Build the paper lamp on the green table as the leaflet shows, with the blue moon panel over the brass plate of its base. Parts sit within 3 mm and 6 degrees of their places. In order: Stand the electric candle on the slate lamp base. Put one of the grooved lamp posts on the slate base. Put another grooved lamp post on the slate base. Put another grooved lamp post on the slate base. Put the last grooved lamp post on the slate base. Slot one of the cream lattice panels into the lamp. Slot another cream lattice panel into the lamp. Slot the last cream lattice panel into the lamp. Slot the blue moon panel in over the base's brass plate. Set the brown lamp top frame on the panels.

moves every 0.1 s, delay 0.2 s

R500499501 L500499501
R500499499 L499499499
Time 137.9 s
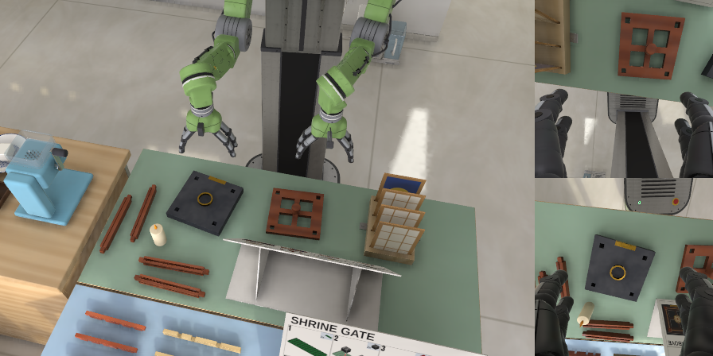C553 R459755470500600500600500490126t518426647i518574647m482574647r482426647e477711542 L542755465500600500400500510126t518574647i518426647m482426647r482574647e575707533

R499499497 L498499495500499500500
R498500493t500506500i500494500m500494500r500506500 L498500490500498500500
R497500488t500512500i500489500m500489500r500511500 L500500486500496500500
R495501483t500511500i500489500m500489500r500511500 L507499482499495500500
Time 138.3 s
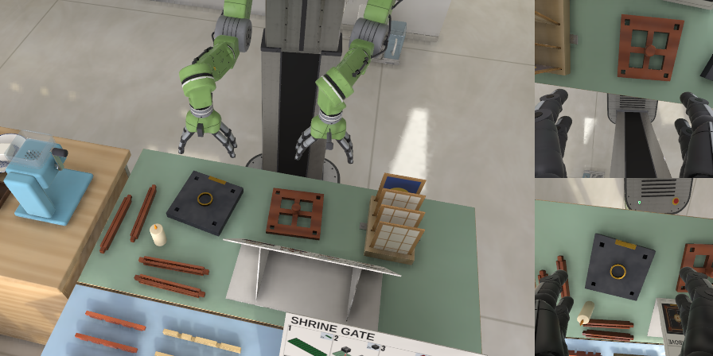C553 R459754469500600500600500490126t518426647i518574647m482574647r482426647e477711541 L542755463500600500400500509126t518574647i518426647m482426647r482574647e574707532

R492502480t500509499i500489499m500489499r500511499 L517498480499494500500
R490504481t500506500i500489500m500489500r500511500 L530498483500493500500
R489506484t500505500i500489500m500489500r500511500 L542497487500492500500
R487509488t500506500i500488500m500488500r500512500 L551497490499492500500
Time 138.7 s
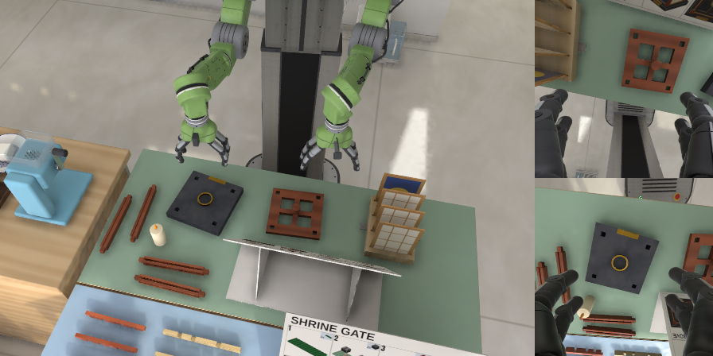C553 R456755461500600500600500490103t518440647i518559647m482559647r482441647e475711534 L547754455500600500400500500126t518574647i518426647m482426647r482574647e572707527

R486510491t500507500i500489500m500489500r500511500 L555497492499492500500
R485511492t500508500i500489500m500489500r500511500 L556497494500492499500
R485512492t500508500i500488500m500488500r500512500 L554498494500492499500
R484512491t500508500i500488500m500488500r500512500 L547498494500493499500
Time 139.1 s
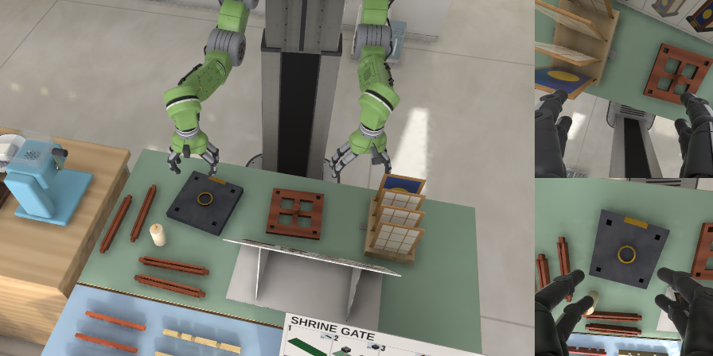C553 R449761454500600500600500490080t518449647i518544647m482544647r482456647e472713526 L572753450499600500401499487126t518574647i518426647m482426647r482574647e576706526

R484512491t500509500i500489500m500489500r500511500 L538498495500495499500
R484512491t500509500i500495500m500495500r500505500 L527498497500496499500
R484512492t500511500i500496500m500496500r500504500 L517499499
R485512492t500501500 L509498500499499499500
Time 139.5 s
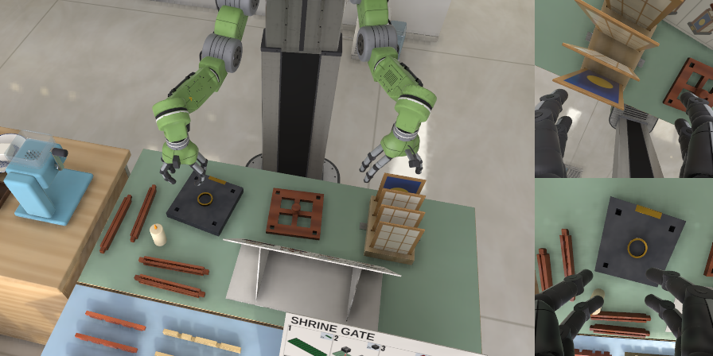C553 R442766450500600501600500490057t518459647i518532647m482532647r482468647e469714521 L589753448499600500402499478126t518574647i518426647m482426647r482574647e578705523

R484512492t500506499i500487497m500487497r500513497
R484512492t500503500i500499500m500499500r500501500
R485512492t500505500 L500500501
R485512492t500502500i500502501m500502501r500498501
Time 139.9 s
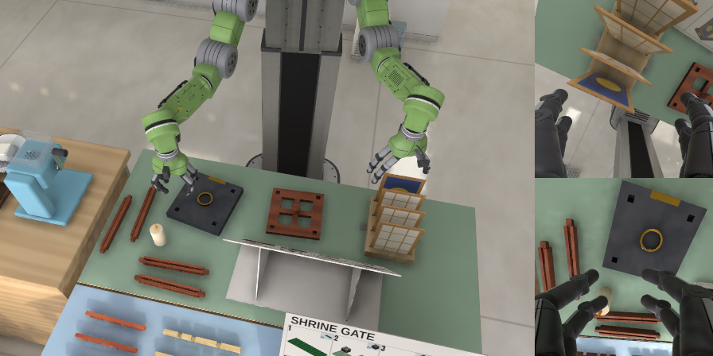C553 R436771446500600500600500490045t518465646i518526646m482526646r482474646e466714518 L591752447500600500403499477126t518574647i518426647m482426647r482574647e579705522

R485512492t500503500i500503500m500503500r500497500
R485511492t500502500
R485511492
R487510493
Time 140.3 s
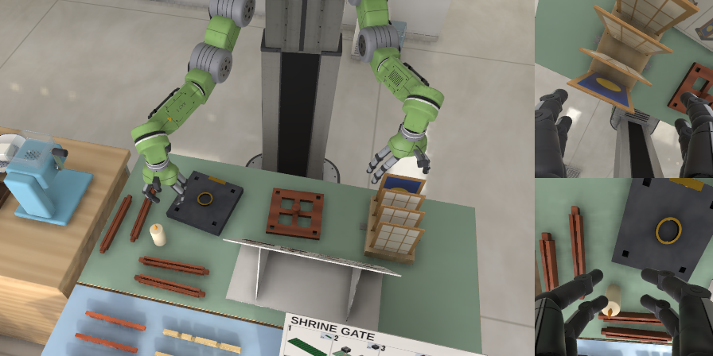C553 R429777442500600501600500490044t518469646i518529647m482529647r482471647e462714513 L591753447500600500403500477126t518574647i518426647m482426647r482574647e579705522

R489508494
R492505496
R495503498
R498501500
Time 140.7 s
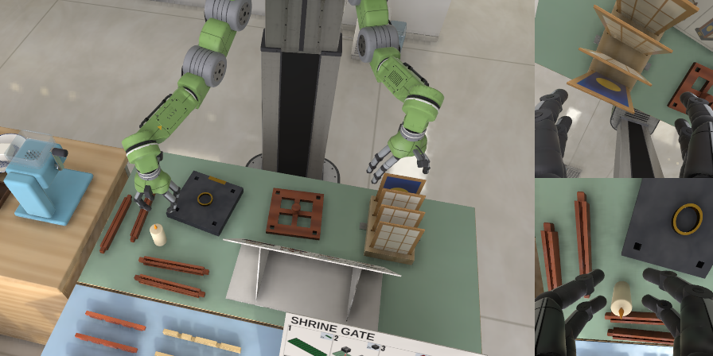C553 R423782439500600500600500490044t518470647i518530646m482530646r482470646e458712507 L591752447500600500403500477126t518574647i518426647m482426647r482574647e579705523

R500500501
hold
hold
hold
hold
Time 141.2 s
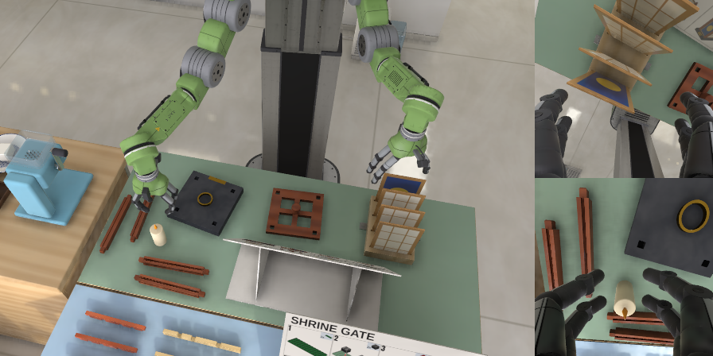C553 R422782438500600500600500490044t518470647i518530646m482530646r482470646e458712507 L591752447500600500403500477126t518574647i518426647m482426647r482574647e579705523

R501499501
L501499502
R501498502
hold
R500499501
hold
B504500500
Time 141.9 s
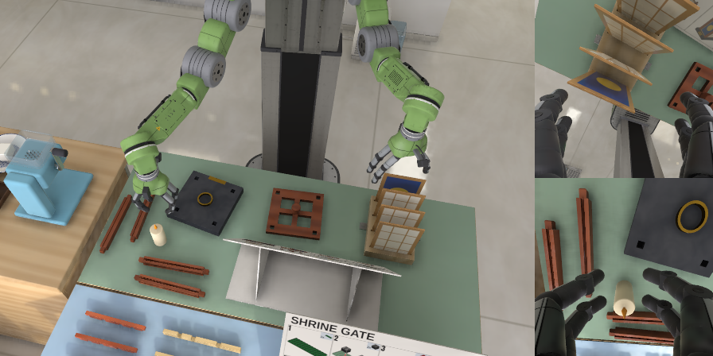C553 R422782438500600500600500490044t518470647i518530646m482530646r482470646e458712507 L591752448500600500403500477126t518574647i518426647m482426647r482574647e579705523

B515500500
B526500500
B532500500
B530500500
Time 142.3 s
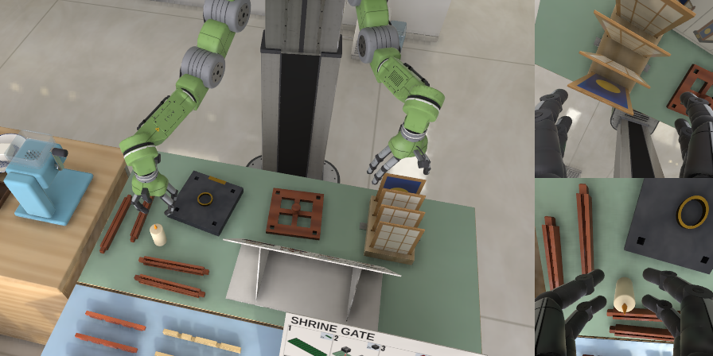C553 R422781436500600499600500490044t518470647i518530646m482530646r482470646e457712504 L591752445500600499403500477126t518574647i518426647m482426647r482574647e578705520

B522500500
hold
hold
hold
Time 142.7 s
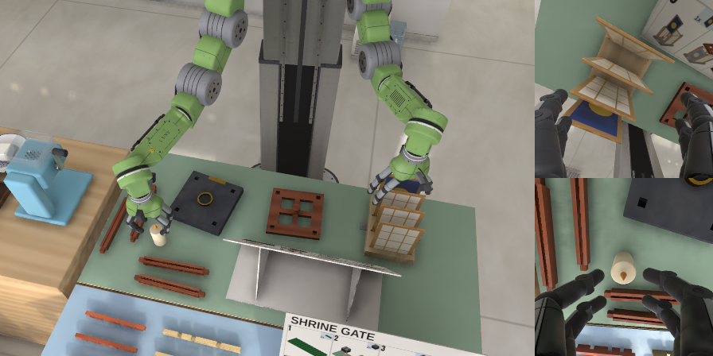C553 R421783421500600501600500490044t518470647i518530646m482530646r482470646e456712492 L589753430500600501403500477126t518574647i518426647m482426647r482574647e577705508

hold
hold
hold
hold
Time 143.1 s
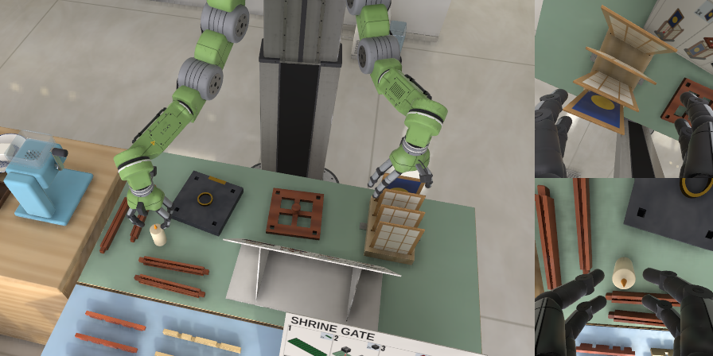C553 R421781425500600499600500490044t518470647i518530646m482530646r482470646e456712492 L590752435500600499403500477126t518574647i518426647m482426647r482574647e577705508

hold
hold
hold
R501498503
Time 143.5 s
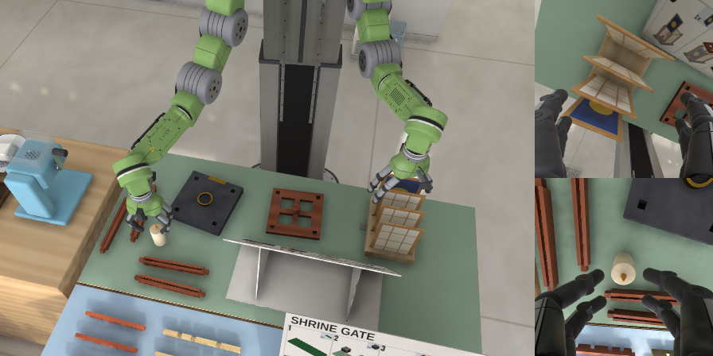C553 R421783422500600500600500490044t518470647i518530646m482530646r482470646e456712492 L590753432500600500403500477126t518574647i518426647m482426647r482574647e577705507

hold
L500501498
hold
R500500500
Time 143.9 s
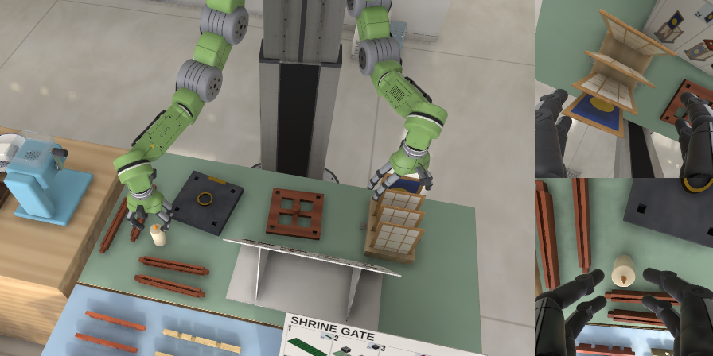C553 R421782424500600500600500490044t518470647i518530646m482530646r482470646e456712492 L590752433500600499403500477126t518574647i518426647m482426647r482574647e577705508

hold
R500499502
hold
hold
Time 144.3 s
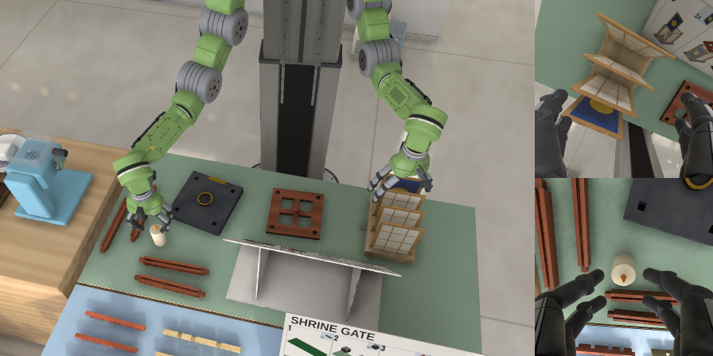C553 R421782423500600500600500490044t518470647i518530646m482530646r482470646e456712492 L590753432500600500403500477126t518574647i518426647m482426647r482574647e577705508

hold
hold
hold
R501503502
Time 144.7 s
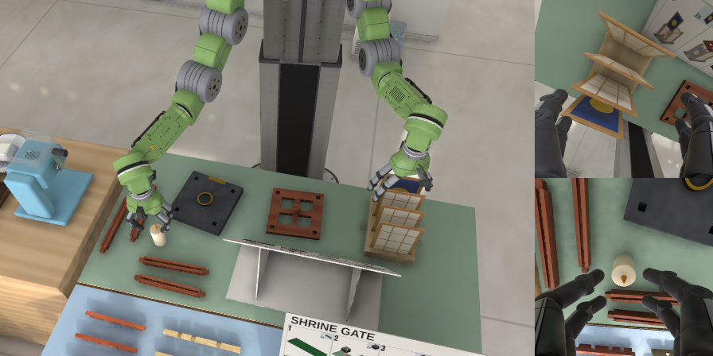C553 R421783423500600500600500490044t518470647i518530646m482530646r482470646e456712492 L590752433500600500403500477126t518574647i518426647m482426647r482574647e577705508

R501507502
R500512502
R500517501
R500520501
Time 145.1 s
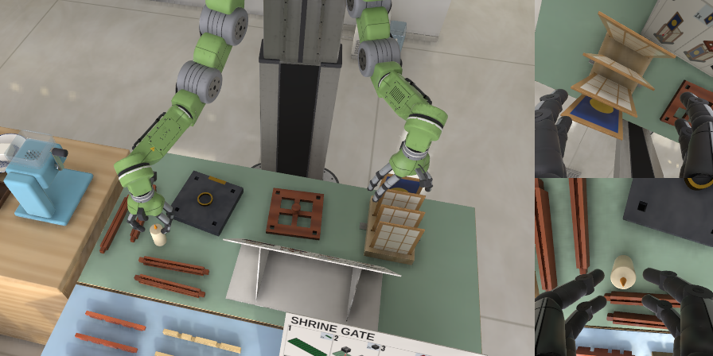C553 R421785423500600500600500490044t518470647i518530646m482530646r482470646e456713492 L590752433500600500403500477126t518574647i518426647m482426647r482574647e577705508

R500519501t500503500i500498500m500498500r500502500
R500514501t500505500i500495500m500495500r500505500
R501508501t500505500
R501503502t500505500i500495500m500495500r500505500
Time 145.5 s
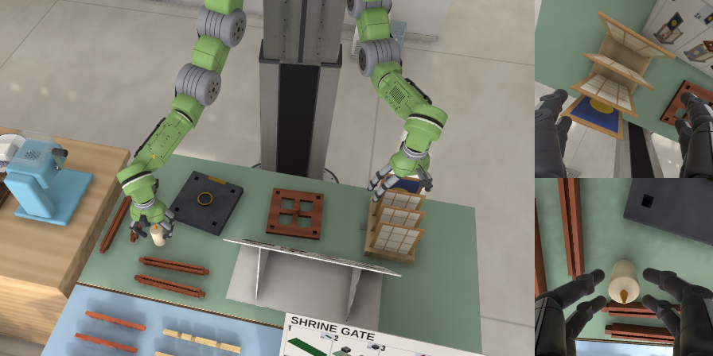C553 R421794423500600500600500490040t518473647i518529646m482529646r482471646e455714490 L590753432500600500403500477126t518574647i518426647m482426647r482574647e577705508

Rt500505500i500495500m500495500r500505500
Rt500505500r500505500
Rt500505500i500496500m500496500r500504500
Rt500505500i500496500m500496500r500504500
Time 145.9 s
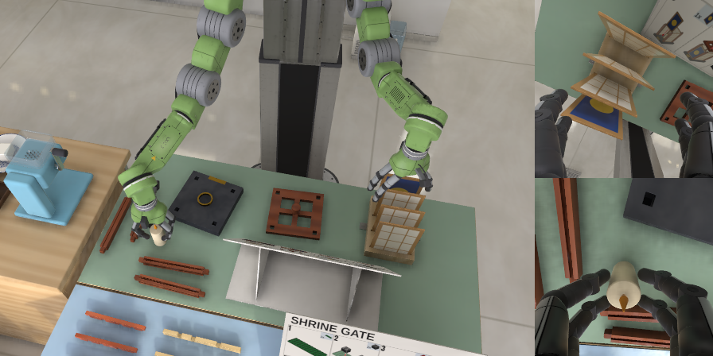C553 R421795424500600500600500490028t518479646i518523646m482523646r482477646e455714490 L590752433500600500403500477126t518574647i518426647m482426647r482574647e577705508

Rt500505500i500496500m500496500r500504500
Rt500505500i500496500m500496500r500504500
Rt500499500i500501500m500499500r500504500
Rt500499500i500501500m500501500r500504500
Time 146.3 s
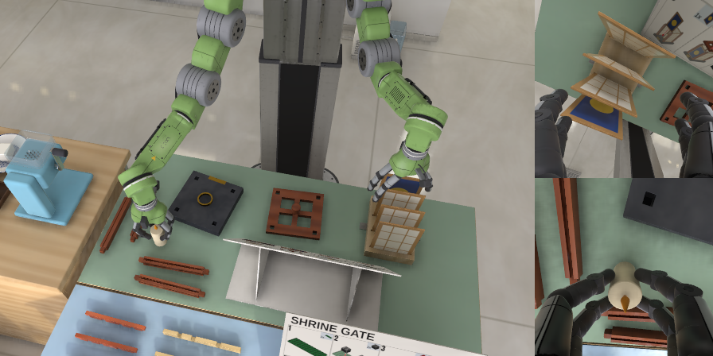C553 R421795424500600500600500490020t518484647i518520647m482519647r482482646e455714490 L590753433500600500403500477126t518574647i518426647m482426647r482574647e577705508

Rr500505500
Rt500504499i500496499m500496499r500503499
R500495501t500508497i500489496m500489496r500509496
R500489501t500512496i500483494m500483494r500514494
